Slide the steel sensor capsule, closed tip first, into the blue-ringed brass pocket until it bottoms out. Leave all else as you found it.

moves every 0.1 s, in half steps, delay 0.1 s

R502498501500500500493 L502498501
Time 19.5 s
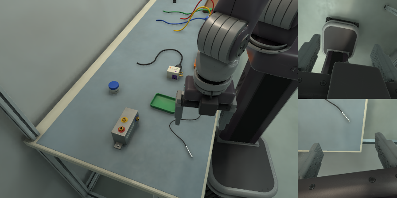C548 R530599322500600500599500483094e564492357 L615616278500600499401500517094e644508316

R504500501500506500500
R503502503500516500490
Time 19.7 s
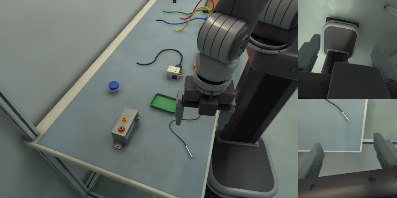C548 R530599322500600500598500482087e564493357 L615616278500600499401500517094e643508316

R503508503500532500500
R501514503500548500492
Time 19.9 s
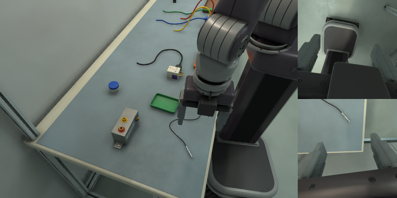C548 R530600323500600500597500474080e564493357 L615616278500600499401500517094e643508316

R500518504500560500500
R500520504499568502493
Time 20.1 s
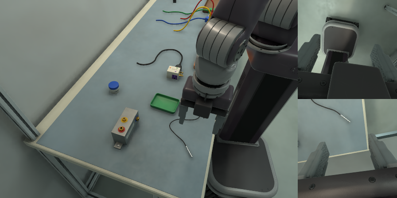C548 R530603323500600500587500450072e563494356 L615616278500600499401500517094e643508316

R502520505499570502500
R502520505500570500493
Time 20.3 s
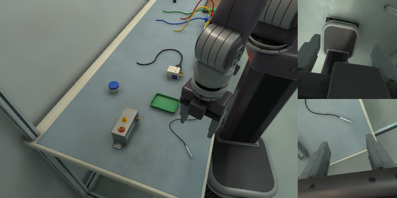C548 R530605323500600500570500429065e562495355 L615616278500600499401500517094e643508316

R502520505500570500500
R501520503500572500493
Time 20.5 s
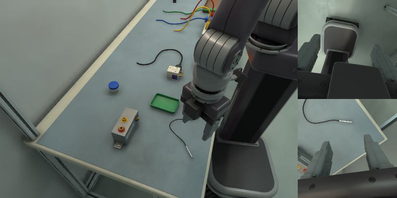C548 R530608323500600500549500413058e561496354 L615616278500600499401500517094e643508316

R503520503500572500500
R502520505500570500493
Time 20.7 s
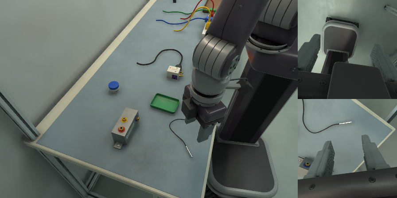C548 R530610324500600500530500405051e560497354 L615616278500600499401500517094e643508316

R500520504499570502500
R500520504499570502492
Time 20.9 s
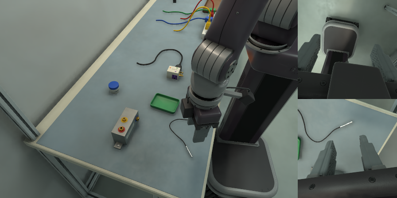C548 R529613324500600500497500400044e559499352 L615616278500600499401500517094e643508316

R501520503500570500500
R503520503500570500493
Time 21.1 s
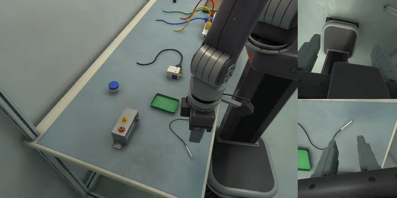C548 R529615324500600500471500404036e557500352 L615616278500600499401500517094e643508316

R502520505499570502500
R500518504499570502497
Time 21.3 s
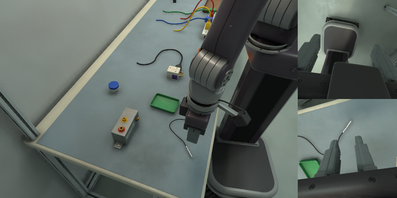C548 R529617324500600500453500412029e557501351 L615616278500600499401500517094e643508316

R502520505500570500500
R502524505500568500500
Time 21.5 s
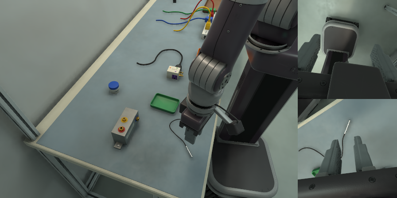C548 R529620325501600500426501432026e555503350 L615616278500600499401500517094e643508316

R500528504499560502500
R500532506499550502500
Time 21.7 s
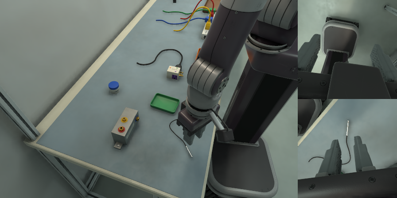C548 R529622325501600500415501447026e555504349 L615616278500600499401500517094e643508316

R501530509500536500500
R501522509500522500500
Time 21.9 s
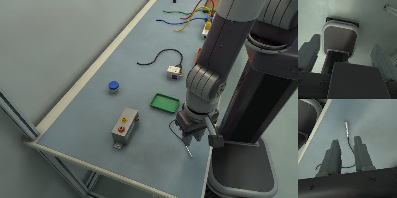C548 R529627326501600500406501465026e552508348 L615616278500600499401500517094e643508316

R502512507499510502500
hold
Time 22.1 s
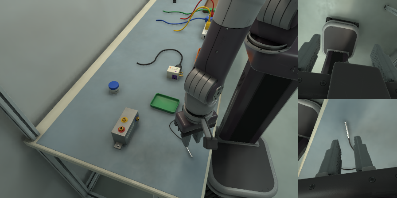C548 R529629326501600500405501469026e552509348 L615616278500600499401500517094e643508316

hold
R502498501500500500500
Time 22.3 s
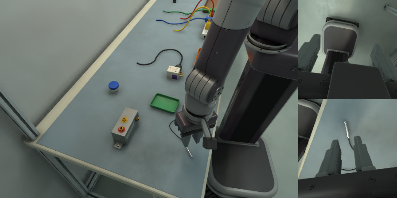C548 R529629327500600500405500469026e552509348 L615616278500600499401500517094e644508316

hold
hold
hold
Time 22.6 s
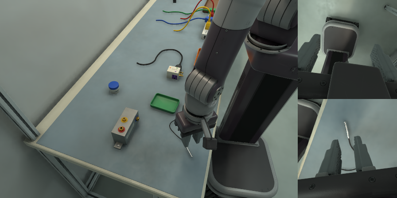C548 R529629326500600500405500469026e551509348 L615616278500600499401500517094e643508316

hold
R503494503
hold
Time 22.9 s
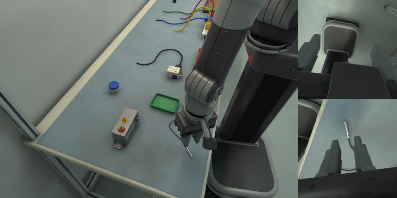C548 R529629327500600500405500469026e552509348 L615616278500600499401500517094e643508316

hold
R504498501
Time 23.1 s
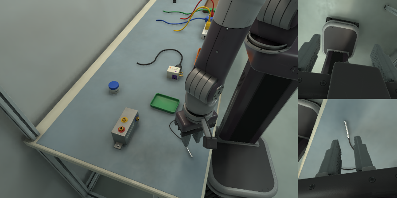C548 R529629327500600500405500469026e552509348 L615616278500600499401500517094e643508316

hold
R503502503
R500510506
R498522512
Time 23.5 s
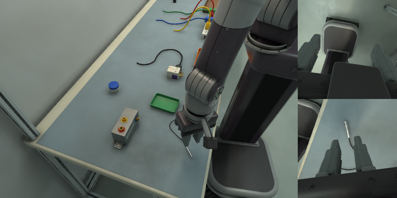C548 R529629327500600500405500469026e551510348 L615616278500600499401500517094e643508316

R495540519499498502500
R493552523
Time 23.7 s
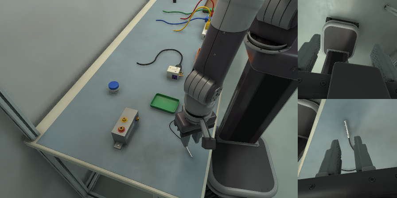C548 R528633328500600500405500469026e549513347 L615616278500600499401500517094e643508316

R495546519500498500500
R495534513
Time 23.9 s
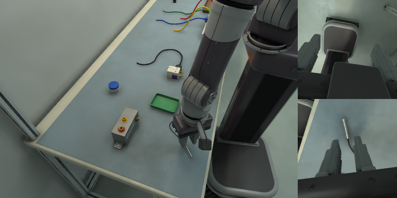C548 R528637330500600500405500468026e547515347 L615616278500600499401500517094e643508316

R499520508
R501508503
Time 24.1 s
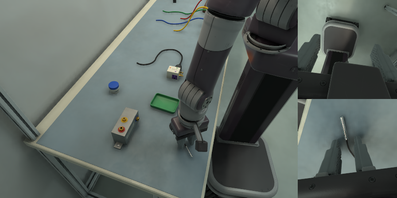C548 R527642332501600500405501468026e545519346 L615616278500600499401500517094e644508316

R504502501
hold
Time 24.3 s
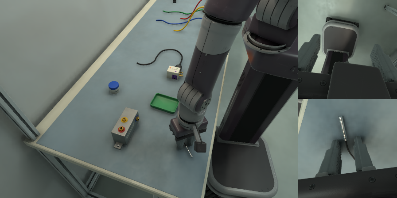C548 R527643332500600500405500468026e545520346 L615616278500600499401500517094e644508316

hold
R501498503
R502498505498500499474
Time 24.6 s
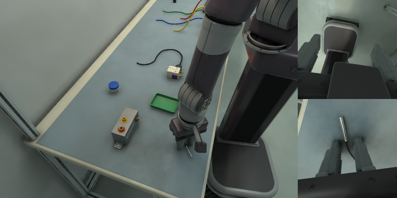C548 R527643332500600500405500468026e545520346 L615616278500600499401500517094e644508316

hold
hold
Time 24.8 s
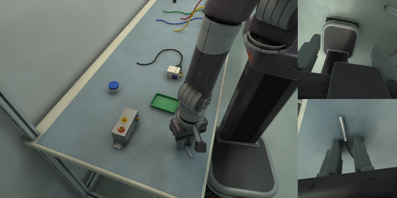C548 R527643332500600499405500468005e545520347 L615616278500600499401500517094e644508316

hold
hold
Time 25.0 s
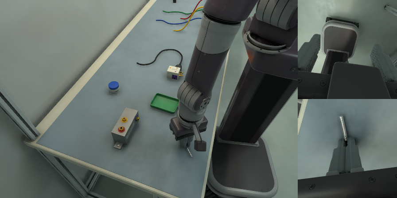C548 R527643332500600499405500468004e544520347 L615616278500600499401500517094e644508316

hold
R502494501500504500500
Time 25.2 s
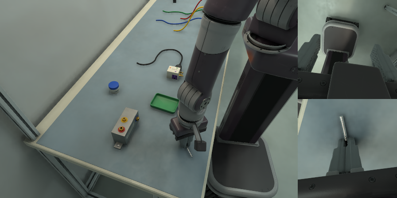C548 R527643332500600499405500468004e544520347 L615616278500600499401500517094e644508316

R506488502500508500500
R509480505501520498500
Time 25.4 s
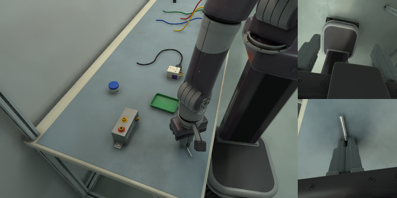C548 R527643332501600499405500469005e545520347 L615616278500600499401500517094e644508316

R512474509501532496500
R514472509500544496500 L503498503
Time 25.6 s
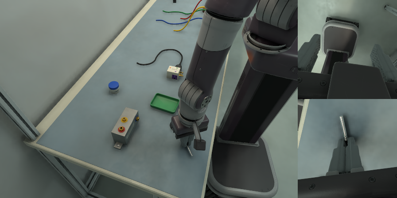C548 R527641332501600500403501475005e545518347 L615616278500600499401500517094e644508316

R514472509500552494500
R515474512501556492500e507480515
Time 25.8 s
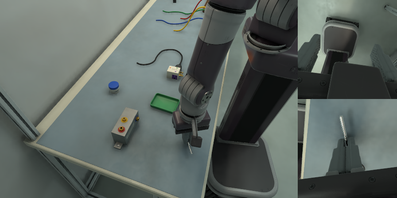C548 R529638333502600499400502491005e546515349 L615616278500600499401500517094e644508316

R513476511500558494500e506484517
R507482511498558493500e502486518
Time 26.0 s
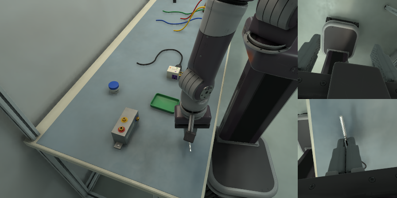C548 R530635335506600498402506518006e548512351 L615616278500600499401500517094e644508316

R502488511498558493500e496492516
R495492513498558495500e492496521
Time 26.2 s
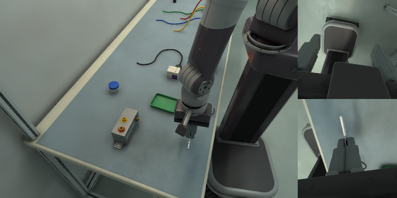C548 R531633335507600497406508534005e547511352 L615616278500600499401500517094e644508316

R490496515496558494500
R486496514495558496500
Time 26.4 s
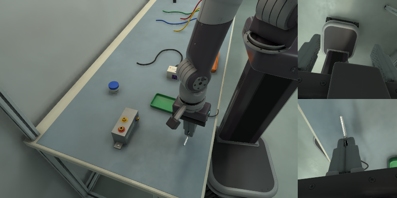C548 R530633337508599494416510554005e547511354 L615616278500600499401500517094e644508316

R482496513495558496500
R481498512495558496500
